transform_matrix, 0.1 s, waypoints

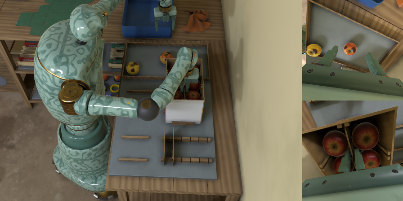R 558 -55 182, 0 0 -100, -100 0 0, 13. L 456 345 207, 0 -1 -100, 99 17 0, 76. Base. Camera 483 -1120 1454, -5 61 -79, 100 5 -2
right matrix: 0.004 -1.000 -0.003 0.558 -1.000 -0.004 -0.002 -0.055 0.002 0.003 -1.000 0.182; gripper: 0.013
left matrix: -0.168 0.986 0.001 0.456 0.986 0.168 -0.008 0.345 -0.008 0.000 -1.000 0.207; gripper: 0.076
base: 0.000 0.000 0.000

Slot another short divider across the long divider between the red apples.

right matrix: 0.015 -1.000 -0.009 0.558 -1.000 -0.015 -0.001 -0.055 0.001 0.009 -1.000 0.188
left matrix: -0.174 0.985 0.000 0.455 0.985 0.174 -0.008 0.345 -0.008 -0.001 -1.000 0.207
